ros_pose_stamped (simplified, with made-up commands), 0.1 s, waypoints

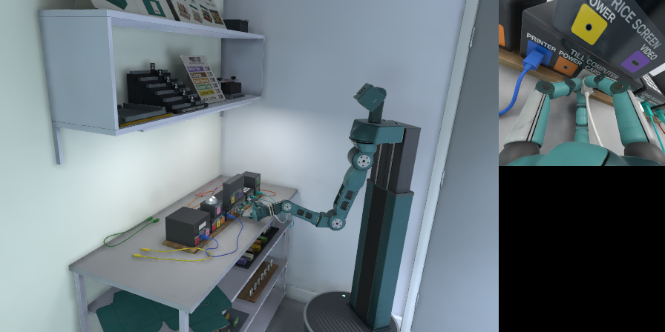R 601 -238 882, 63 -74 -24, -75 -66 5, 8, tips 0 -9 150, 12 7 152, -13 7 152. Base. Camera 1141 1411 1671, -32 -90 -30, -95 32 4
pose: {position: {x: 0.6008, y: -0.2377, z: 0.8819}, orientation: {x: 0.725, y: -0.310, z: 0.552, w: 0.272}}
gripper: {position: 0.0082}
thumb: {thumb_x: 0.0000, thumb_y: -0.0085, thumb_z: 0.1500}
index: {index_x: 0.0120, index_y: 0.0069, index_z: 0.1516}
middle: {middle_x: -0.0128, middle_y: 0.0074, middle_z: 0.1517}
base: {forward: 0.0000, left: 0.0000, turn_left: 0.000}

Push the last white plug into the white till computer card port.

pose: {position: {x: 0.6027, y: -0.2384, z: 0.8779}, orientation: {x: 0.725, y: -0.310, z: 0.549, w: 0.276}}
gripper: {position: 0.0000}
thumb: {thumb_x: 0.0000, thumb_y: -0.0086, thumb_z: 0.1500}
index: {index_x: 0.0069, index_y: 0.0044, index_z: 0.1487}
middle: {middle_x: -0.0058, middle_y: 0.0034, middle_z: 0.1479}
base: {forward: 0.0004, left: 0.0000, turn_left: -0.001}
